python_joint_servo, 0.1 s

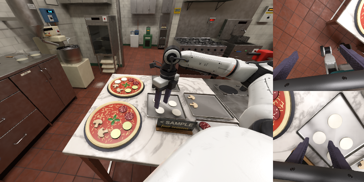R joints 84 84 -76 120 -86 98 38, 354 -386 69, -1 1 -100, -3 -100 -1, 59. L joints 137 49 -111 113 123 -93 60, 368 213 211, 0 0 -100, 0 -100 0, 128. Torso joints 362. Base. Head -37 38. Camera 139 -53 445, 63 -48 -61, -61 -80 0
right.servo_j([1.475, 1.460, -1.326, 2.089, -1.497, 1.706, 0.668])
right.gripper.move(0.059)
left.servo_j([2.393, 0.855, -1.940, 1.978, 2.155, -1.628, 1.040])
left.gripper.move(0.128)
torso.move(0.362)
base.move(0.000, 0.000, 0.000)
head.move(-0.651, 0.660)

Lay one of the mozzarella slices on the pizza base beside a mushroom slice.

right.servo_j([1.449, 1.467, -1.341, 2.095, -1.523, 1.672, 0.664])
